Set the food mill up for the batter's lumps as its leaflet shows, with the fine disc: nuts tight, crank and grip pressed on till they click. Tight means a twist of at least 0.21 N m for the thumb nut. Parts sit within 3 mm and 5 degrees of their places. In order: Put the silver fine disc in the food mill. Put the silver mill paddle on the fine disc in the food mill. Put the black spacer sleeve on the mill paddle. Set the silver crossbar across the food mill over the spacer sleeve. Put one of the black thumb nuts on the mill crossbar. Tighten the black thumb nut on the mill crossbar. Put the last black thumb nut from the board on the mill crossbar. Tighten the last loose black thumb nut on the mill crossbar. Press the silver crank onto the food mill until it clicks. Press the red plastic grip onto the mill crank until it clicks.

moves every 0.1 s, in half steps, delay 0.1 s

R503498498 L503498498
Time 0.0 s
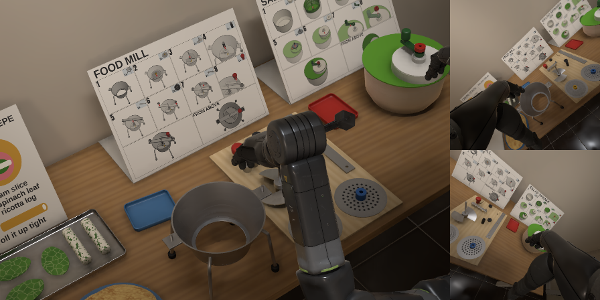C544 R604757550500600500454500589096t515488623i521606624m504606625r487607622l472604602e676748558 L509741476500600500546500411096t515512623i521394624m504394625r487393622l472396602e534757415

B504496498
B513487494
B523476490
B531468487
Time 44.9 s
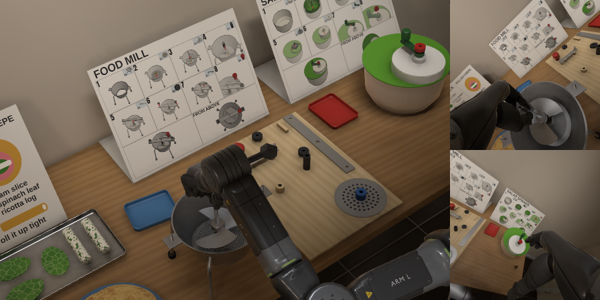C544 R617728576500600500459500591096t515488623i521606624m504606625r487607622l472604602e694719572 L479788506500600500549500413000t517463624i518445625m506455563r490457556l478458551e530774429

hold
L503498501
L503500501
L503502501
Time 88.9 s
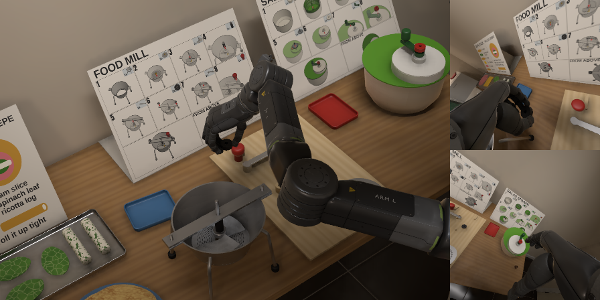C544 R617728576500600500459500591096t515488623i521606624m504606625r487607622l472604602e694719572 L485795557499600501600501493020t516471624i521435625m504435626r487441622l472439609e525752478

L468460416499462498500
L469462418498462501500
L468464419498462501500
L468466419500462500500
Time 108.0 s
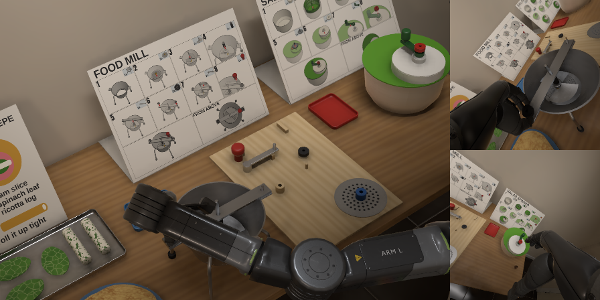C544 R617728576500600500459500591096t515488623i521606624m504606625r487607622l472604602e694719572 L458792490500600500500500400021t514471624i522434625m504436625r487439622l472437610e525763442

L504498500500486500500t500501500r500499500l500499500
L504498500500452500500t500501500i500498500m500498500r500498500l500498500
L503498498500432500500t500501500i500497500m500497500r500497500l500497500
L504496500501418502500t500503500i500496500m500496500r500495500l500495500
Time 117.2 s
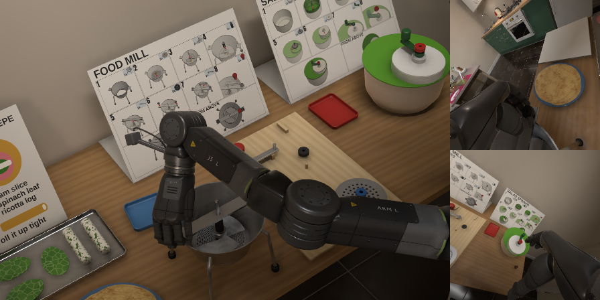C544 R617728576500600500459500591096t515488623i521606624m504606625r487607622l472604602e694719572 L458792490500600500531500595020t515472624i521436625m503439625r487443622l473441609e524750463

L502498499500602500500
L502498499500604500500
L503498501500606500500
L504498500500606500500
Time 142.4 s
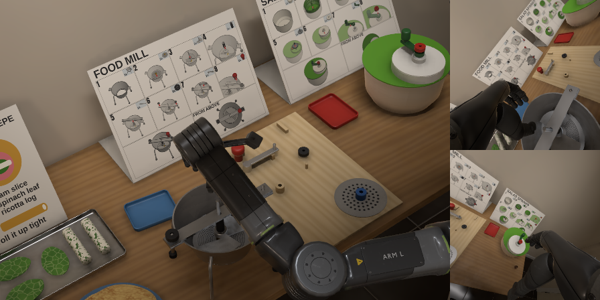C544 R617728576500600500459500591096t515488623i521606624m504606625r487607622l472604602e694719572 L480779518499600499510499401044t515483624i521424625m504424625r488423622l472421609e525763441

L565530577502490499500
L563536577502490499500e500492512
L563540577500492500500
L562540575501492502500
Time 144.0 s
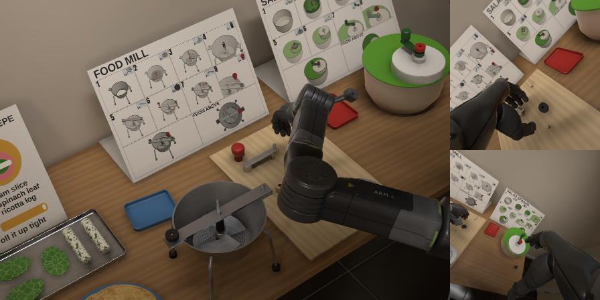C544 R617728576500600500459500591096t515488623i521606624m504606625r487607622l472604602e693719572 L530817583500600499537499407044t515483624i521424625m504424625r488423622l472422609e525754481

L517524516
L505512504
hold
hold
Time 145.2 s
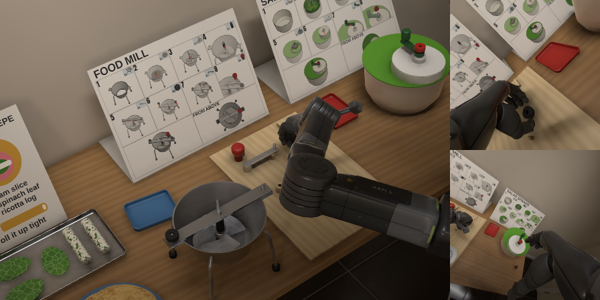C544 R617728576500600500459500591096t515488623i521606624m504606625r487607622l472604602e693719572 L533831586500600500538500408037t515478624i521426625m504425625r488425622l472423609e526760489

L503502498
hold
Lt500496500i500504500m500504500r500506500l500504500
L502496499
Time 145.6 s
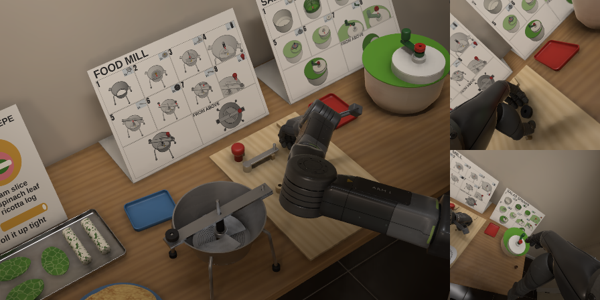C544 R617728576500600500459500591096t515488623i521606624m504606625r487607622l472604602e693719572 L533832586500600500538500408039t515480624i521426625m504426625r488425622l472423609e526761489

Li500504500m500504500r500506500l500504500
Lt500497500i500504500m500504500r500506500l500505500
Lt500497500i500504500m500504500r500506500l500505500
Lt500497500i500504500m500504500r500506500l501505500
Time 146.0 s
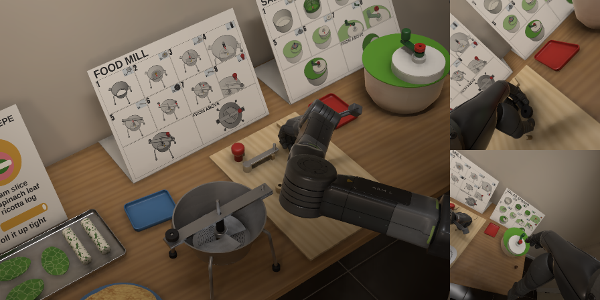C544 R617728576500600500459500591096t515488623i521606624m504606625r487607622l472604602e693719572 L533832586500600500538500408029t515476624i521432625m504431625r488434622l472430609e526760489

Lt500497500i500504500m500504500r500506499l501506500
Lt499497500i500504500m500504500r500506500l500506500
Lt499496500i500504500m500504500r500506500l500506500
Lt500499500i501500500m501500500r499500500l500502500
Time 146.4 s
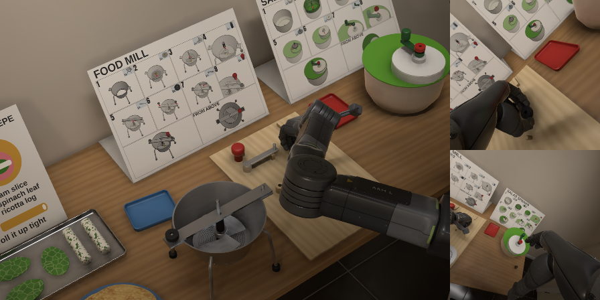C544 R617728576500600500459500591096t515488623i521606624m504606625r487607622l472604602e693719572 L533832586500600500538500408023t515474624i521436625m504436625r488441622l472437610e526760489

Lt501494498i500502499m500500499
Lt501489497i500504498m500502499
Lt501487497i499506498m500504499r500499500
Lt501489498
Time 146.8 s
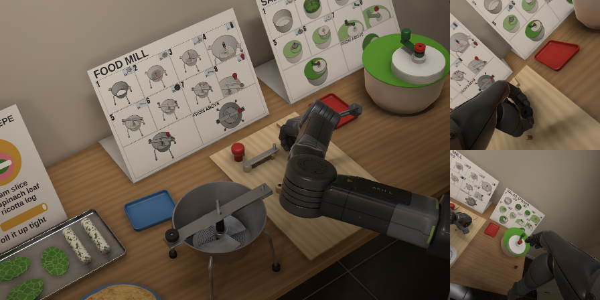C544 R617728576500600500459500591096t515488623i521606624m504606625r487607622l472604602e693719572 L533832586500600500538500408021t515472624i521436625m504435625r487441622l473438610e526760489

Li500507498m500505498r501501500l500501500
hold
L503492501t501489497
L503482501e503486501
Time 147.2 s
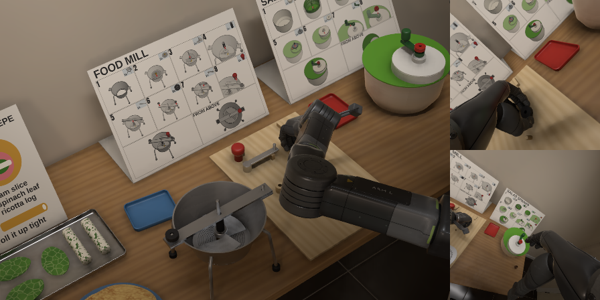C544 R617728576500600500459500591096t515488623i521606624m504606625r487607622l472604602e693719572 L533832586500600500538500408021t515472624i521436625m504435625r488441622l472439610e526760489

L502470499
L503456498
L503456498
L502462499
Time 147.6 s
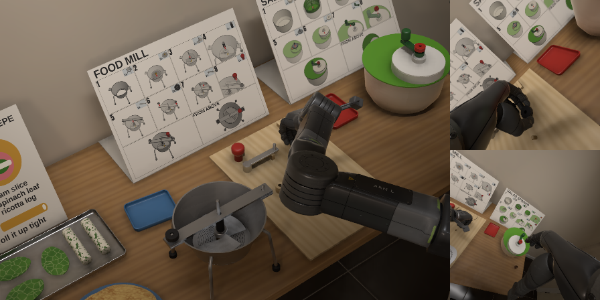C544 R617728576500600500459500591096t515488623i521606624m504606625r487607622l472604602e694719572 L533825586500600500538500408021t516471624i522436625m504435625r488441622l472439610e527757488

L502476499
hold
hold
hold
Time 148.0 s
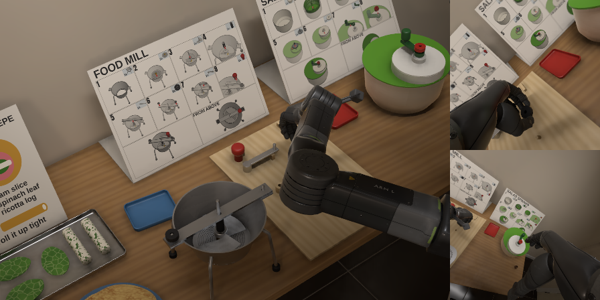C544 R617728576500600500459500591096t515488623i521606624m504606625r487607622l472604602e694719572 L533822586500600500538500408021t516471624i522436625m504435625r488441622l472439610e527756488

L499494494500494500500
L496488486500488500500
L492478475501480502500
L487470463501472502500
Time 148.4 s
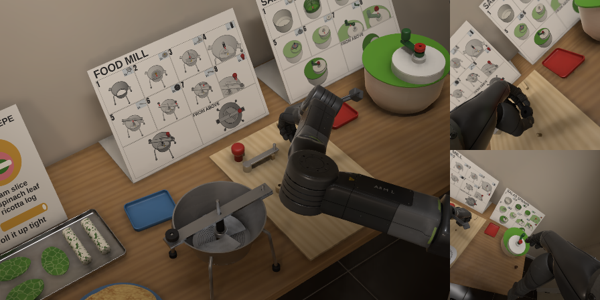C544 R617728576500600500459500591096t515488623i521606624m504606625r487607622l472604602e693719572 L532820584500600500544500410021t516471624i522436625m504435625r488441622l472439610e527755487

L483464456500466500500
L484464454497464499500e499482475
L484462454498462501500e500480477
L483462452500462500500e499486475
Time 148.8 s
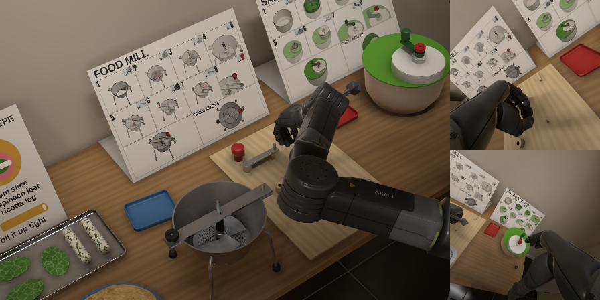C544 R617728576500600500459500591096t515488623i521606624m504606625r487607622l472604602e693719572 L528813575500600500565500424021t516471624i522436625m504435625r488441622l472439610e526753480

L483462452500462500500e499488475
L483464452498462501500e500488481
L481464453498462501500e501486483
L482462455500462500500
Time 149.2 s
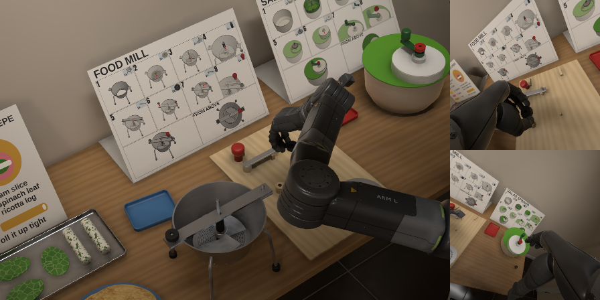C544 R617728576500600500459500591096t515488623i521606624m504606625r487607622l472604602e694719572 L523806565500600501584501446021t516471624i522436625m504435625r488441622l472439610e525750475

L483462452499460498500
L483462452497462499500
L483462452498464501500
L483462452498462501500
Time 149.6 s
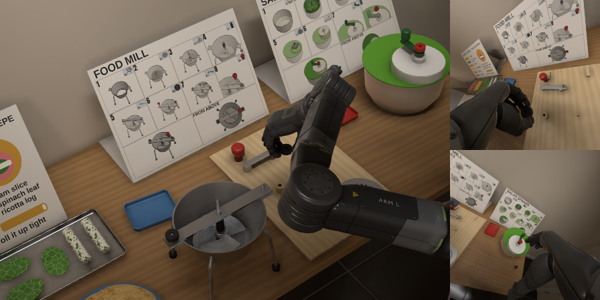C544 R617728576500600500459500591096t515488623i521606624m504606625r487607622l472604602e694719572 L519798555500600500596500472021t516471624i522436625m504435625r488441622l472439610e525748470

L484464454498462501500
L483466456500462500500
L484470458500462500500e504488491
L484472458498462501500
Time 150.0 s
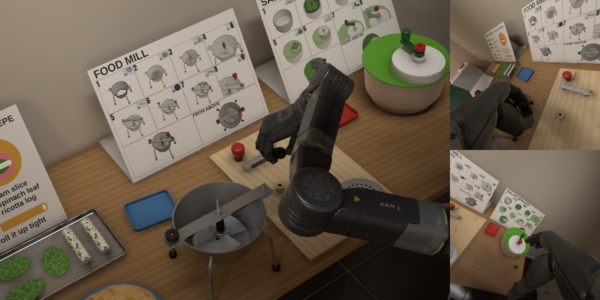C544 R617728576500600500459500591096t515488623i521606624m504606625r487607622l472604602e694719572 L515791545500600501600500501021t516471624i522436625m504435625r488441622l472439610e526747467

L485472455498462501500
L483472452499462498500
L481476449499462498500
L479480445498460501500e501496483
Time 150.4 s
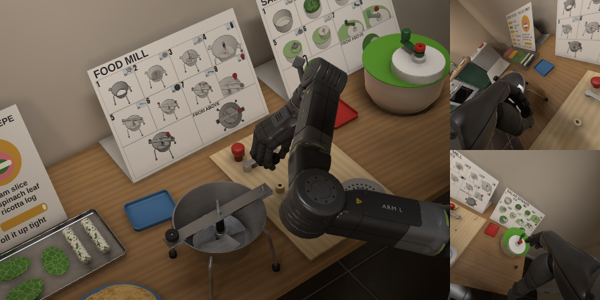C544 R617728576500600500459500591096t515488623i521606624m504606625r487607622l472604602e694719572 L511786535500600501596499529021t516471624i522436625m504435625r488441622l472439610e526745465

L482488450498460501500e506484482
L484494458500464500500e510474485
L489502467500470500500e510476489
L492506475498476501500e508482493
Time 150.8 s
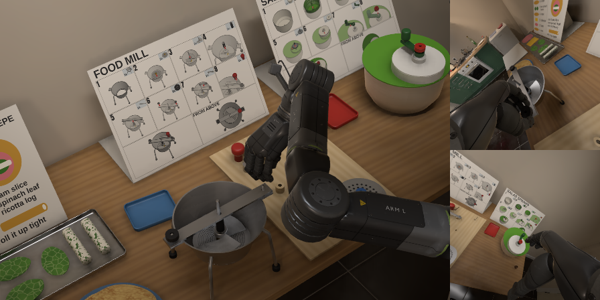C544 R617728576500600500459500591096t515488623i521606624m504606625r487607622l472604602e694719572 L506784525500600501584499554021t516471624i522436625m504435625r488441622l472439610e527743461

L494514483
L497516488500496500500
L500512493
L502502496
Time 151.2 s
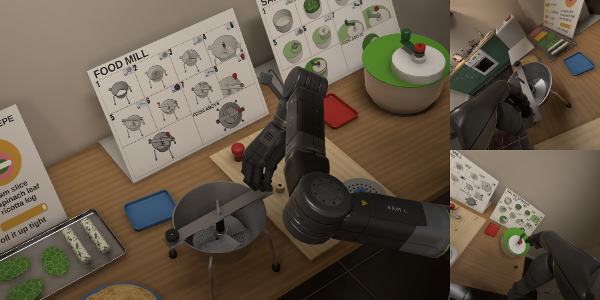C544 R617728576500600500459500591096t515488623i521606624m504606625r487607622l472604602e694719572 L505788522500600500579500561021t516471624i522436625m504435625r488441622l472439610e528742459

hold
hold
L503498501
hold
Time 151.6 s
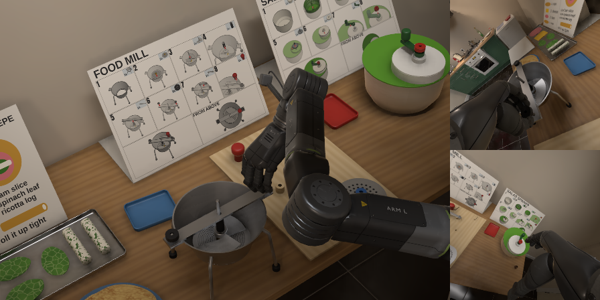C544 R617728576500600500459500591096t515488623i521606624m504606625r487607622l472604602e694719572 L505788521500600500579500561021t516471624i522436625m504435625r488441622l472439610e527742459

L503498501
L504500500
L504502500
L504504500
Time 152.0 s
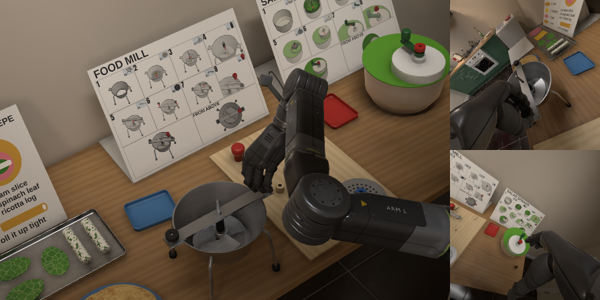C544 R617728576500600500459500591096t515488623i521606624m504606625r487607622l472604602e694719572 L505789522500600500579500561021t516471624i522436625m504435625r488441622l472439610e527742459

L503504501t502489497i499507498m501505498
L502506499
hold
hold
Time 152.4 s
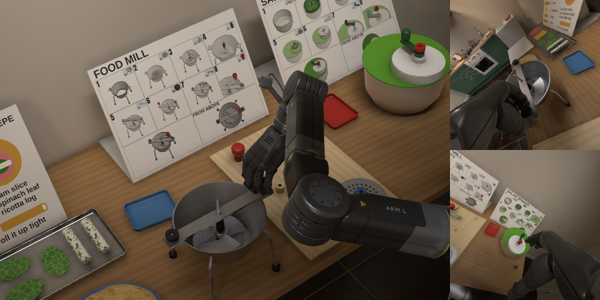C544 R617728576500600500459500591096t515488623i521606624m504606625r487607622l472604602e694719572 L505790522500600500579500561021t517471624i521436625m504436625r488441622l472439610e527743459

hold
L504500500
L504502500
L502504499
L502504499500508500500
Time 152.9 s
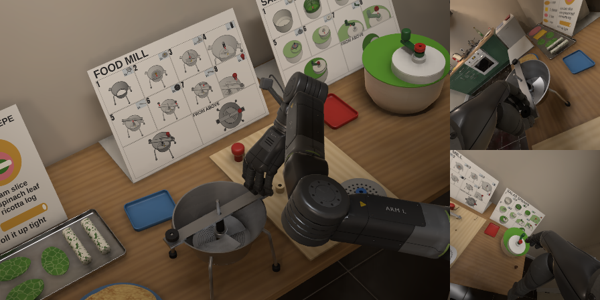C544 R617728576500600500459500591096t515488623i521606624m504606625r487607622l472604602e694719572 L505791522500600500579500561021t517471624i521436625m504436625r488441622l472439610e527743459

L504502500500542500500e491536466
L504498500500580500500e487566440
L504498500500598500500
L506498499501602502500t498489497
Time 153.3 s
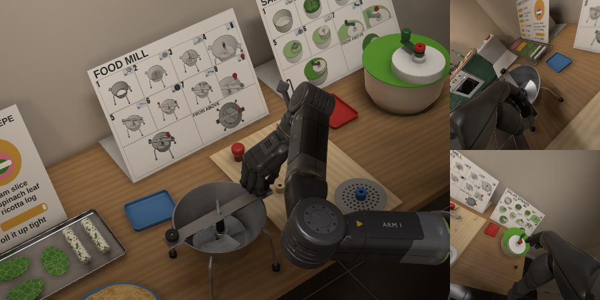C544 R617728576500600500459500591096t515488623i521606624m504606625r487607622l472604602e694719572 L505792522501600500597499526020t518471624i521436625m504436625r488441622l472439610e525750452

L506498499501602502500
L506498499500602500500
L505498497500602500500
L505498497502602499500
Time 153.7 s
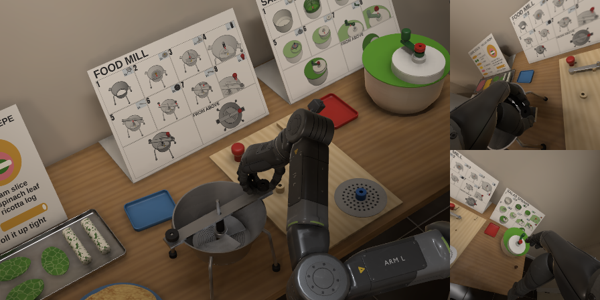C544 R617728576500600500459500591096t515488623i521606624m504606625r487607622l472604602e694719572 L506792522500600499588500452020t517471624i521435625m504435625r488441622l472439610e527766437

L505498497502602499500
L503498498502602499500
L502498496500600500500
L502498496500602500500
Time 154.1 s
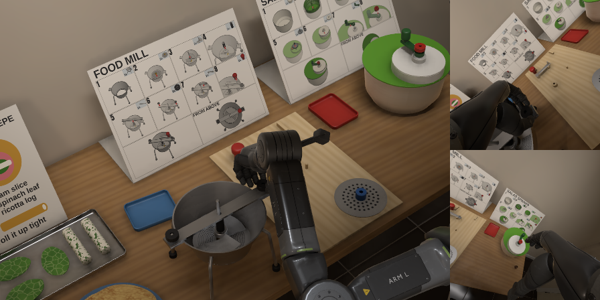C544 R617728576500600500459500591096t515488623i521606624m504606625r487607622l472604602e694719572 L506792522500600499531499405020t516471624i521436625m504435625r488441622l472439610e529775430

L502498496502602499500
L502498496502596499500t499492498i499506499m500504499
L502498499502562499500t500497500i500502500m500501500
L502498499500518500500t500501500i500499500m500499500r500499500l500499500
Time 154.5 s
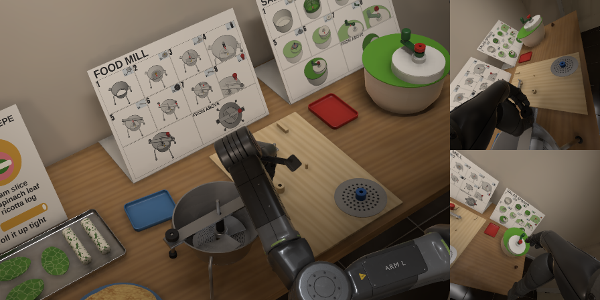C544 R617728576500600500459500591096t515488623i521606624m504606625r487607622l472604602e694719572 L506792521500600500462500407021t516471624i521436625m504435625r488441622l472439610e527769435

L503498498498464501500t500501500i500498500m500498500r500498500l500498500
L504498500498418501500t500501500i500498500m500498500r500497500l500497500
L503498501501398502500t500502500i500498500m500498500r500497500l500497500
L503496501503396501500t500503500i500497500m500497500r500497500l500497500
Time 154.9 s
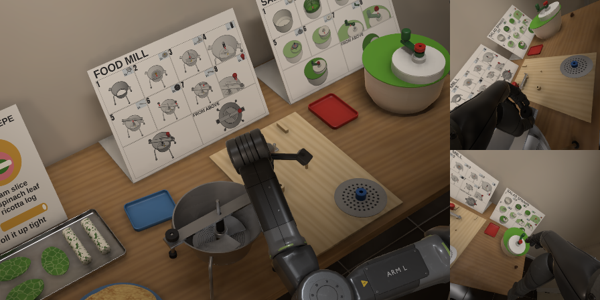C544 R617728576500600500459500591096t515488623i521606624m504606625r487607622l472604602e694719572 L506792521500600499497499400025t516473624i521433625m504433625r488439622l472437610e528772432

L502496503502394499500m500498500e505510492
L502496503500396500500r500498500l500498500
L502496503500396500500t499501500r500493500l500494500
L501496502500394500500t499501500m500499500r500493500l500493500
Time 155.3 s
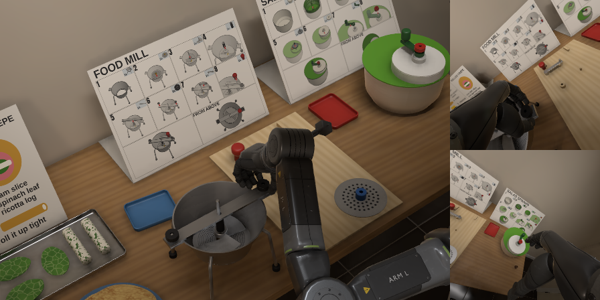C544 R617728576500600500459500591096t515488623i521606624m504606625r487607622l472604602e694719572 L506792522500600500568500426030t516476624i521431625m504431625r488436622l472434610e529774430

L501496502500394500500i500499500e481442558
L501498502498394501500e484430570
L498498501498394501500
L499498498498394501500e492436584
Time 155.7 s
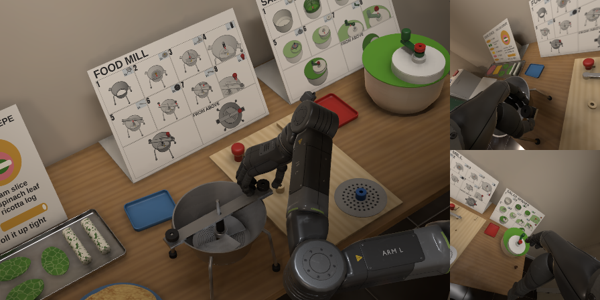C544 R617728576500600500459500591096t515488623i521606624m504606625r487607622l472604602e694718572 L506792522500600501600500496031t515476624i521430625m504430625r488430622l472427610e525763441

L502500499497402499500e502430581
L502496499497408499500e513418572
L501494497499404498500e524410570
L501494495500398500500t500499500i500501500m500501500r500501500l500501500e529418571
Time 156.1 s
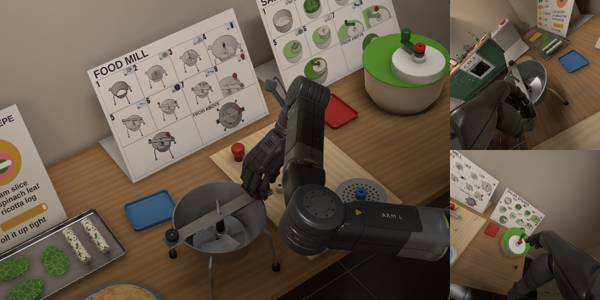C544 R617728576500600500459500591096t515488623i521606624m504606625r487607622l472604602e694719572 L505792522500600500577500563032t515476624i521430625m504430625r488430622l472427610e525748458

L502494496500420500500t500495500i500505500m500505500r500505500l500504500e524446555
L503494498500454500500
L505496497500478500500t499496500i500505500m500505500r500505500l500505500e507488515
L503496498500490500500t499501500i500501500m500505500r500505500l500505500
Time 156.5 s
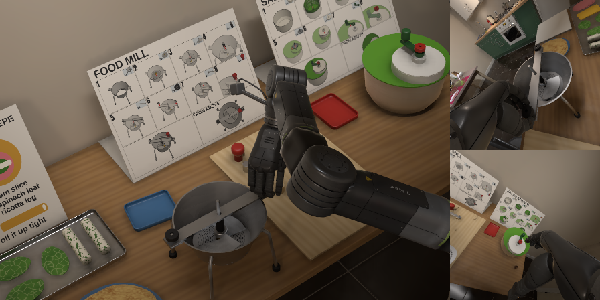C544 R617728576500600500459500591096t515488623i521606624m504606625r487607622l472604602e694719572 L505792522500600500538500593024t515473624i521434625m504434625r488434622l472431610e530736469

L503496498500496500500t500501500m500505500r500505500l500506500
Lt500499500i500501500m500501500r500505500l500506500
Lt501492498i500504499
Lt501489498i500505499m500500499
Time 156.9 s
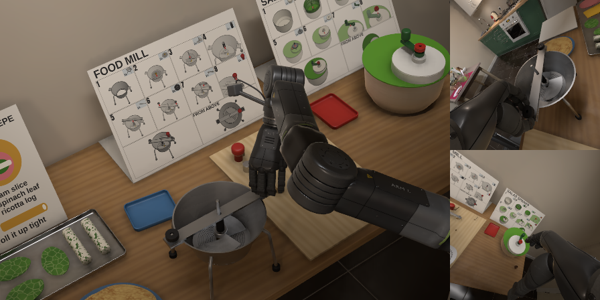C544 R617728576500600500459500591096t515488623i521606624m504606625r487607622l472604602e694719572 L505792521500600500534500594024t515475625i521434626m504437626r488440622l472438610e531735470

L503496501500502500500t500493498i500504499
L503498498500532500500e493512481
L503498498500574500500t500493498m500502499e482534448
L503496498500600500500t500492498i500506498e475558428
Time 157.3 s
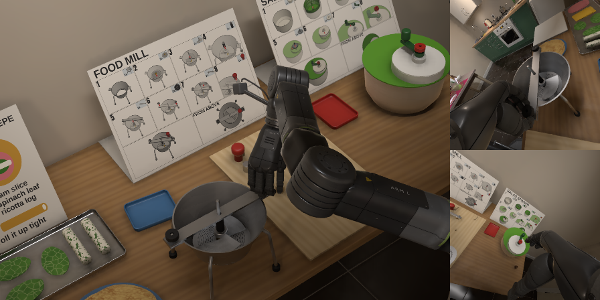C544 R617728576500600500459500591096t515488623i521606624m504606625r487607622l472604602e694719572 L506792521500600500550500587022t515472624i521434626m504436625r488441622l472439610e530736468

L502498499501608502500t500491498i500507498e476576421
L503498501501606502500t500489498m500502499e481588418
L504496500500606500500t500488497i499507498m500503499
L502496499500606500500i499508498
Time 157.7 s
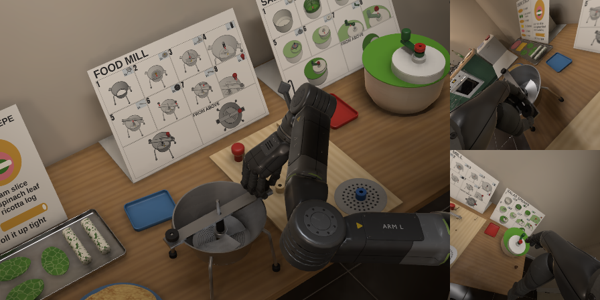C544 R617728576500600500459500591096t515488623i521606624m504606625r487607622l472604602e694719572 L505792521500600500597500525021t515472624i521435625m504437625r488441622l472439610e525751452

L502496499500606500500
L504498500500606500500
L504498500501606502500
L503496498500608500500
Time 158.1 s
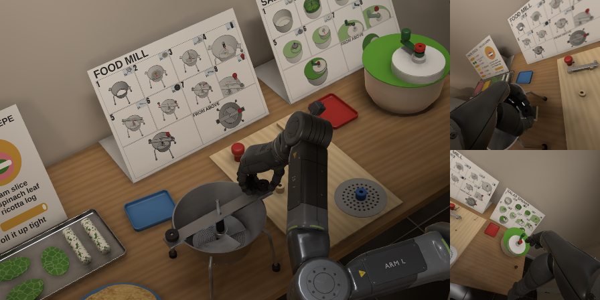C544 R617728576500600500459500591096t515488623i521606624m504606625r487607622l472604602e694719572 L505792521500600500586499449021t515471624i521434625m503437625r488441622l472439610e527768436

L503496498500608500500
L503498501500606500500
L504498500500608500500
L504496500500608500500
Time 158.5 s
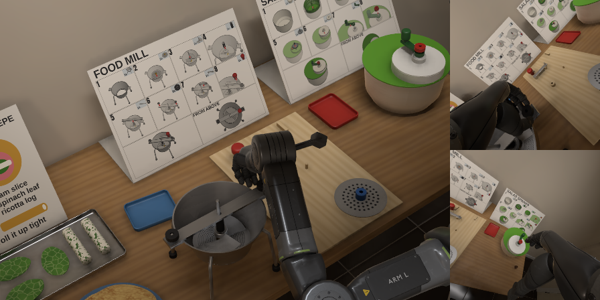C544 R617728576500600500459500591096t515488623i521606624m504606625r487607622l472604602e694719572 L505792521500600499523499403021t514471624i521434625m503437625r488441622l472439610e529775430

L504496500502606499500t502490498i500508498m501503499
L504496500502578499500t501496499i500504499m500501500
L504496500501536502500t500500499i500499500m500499500
L503498498501480502500t500501500r500499500l500499500
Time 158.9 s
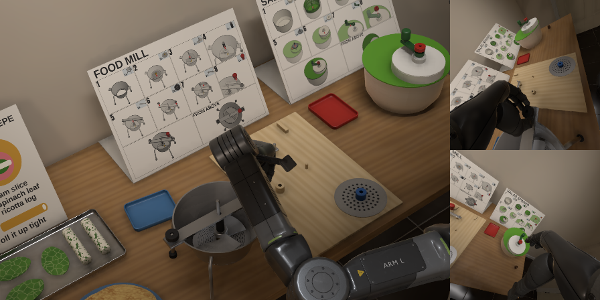C544 R617728576500600500459500591096t515488623i521606624m504606625r487607622l472604602e694719572 L505792522500600500461500408022t515472624i521435625m503437625r488441622l472439610e527768436

L503498498500430500500i500498500m500498500r500498500l500498500
L503496498500402500500t500501500i500497500m500497500r500497500l500497500
L503496498500396500500t500503500i500496500m500496500r500495500l500495500
L503498501500394500500
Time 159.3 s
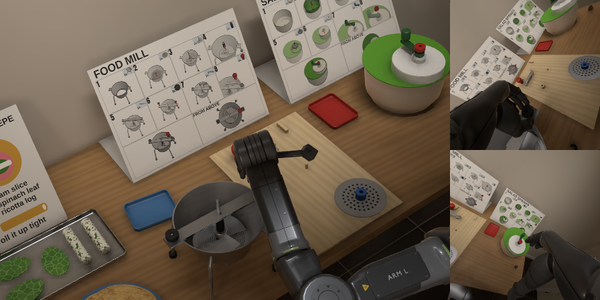C544 R617728576500600500459500591096t515488623i521606624m504606625r487607622l472604602e694719572 L505792521500600500511500401026t514474624i521431625m503434625r488439622l472437610e529773431

L503498501500394500500m500497500r500497500l500497500
L503496501501396502500r500493500l500493500
L503496501501396502500
L503498501500396500500t501500500i500501500
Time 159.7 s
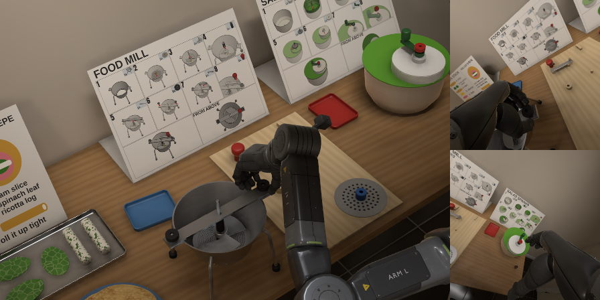C544 R617728576500600500459500591096t515488623i521606624m504606625r487607622l472604602e694719572 L506792521500600500578500438032t514476624i521429626m503430625r488432622l472430610e529773431

Re496500500 L503498501499398498500e481438565
L501498502497396499500
L500494500498396501500
L504500500497404499500m501500500e497436576
